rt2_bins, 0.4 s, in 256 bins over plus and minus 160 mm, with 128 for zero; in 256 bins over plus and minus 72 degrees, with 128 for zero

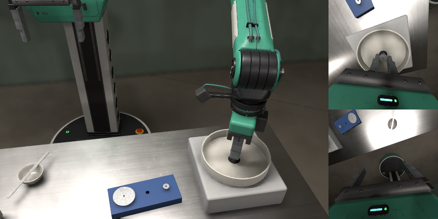R 569 105 314, 0 0 -100, 0 -100 0, 110. L 710 510 101, 0 -2 -100, -94 34 0, 24. Camera 1177 343 589, -78 1 -62, 1 100 0

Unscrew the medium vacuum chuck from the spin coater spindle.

0 128 128 128 128 128 128 0 128 128 129 129 129 212 255
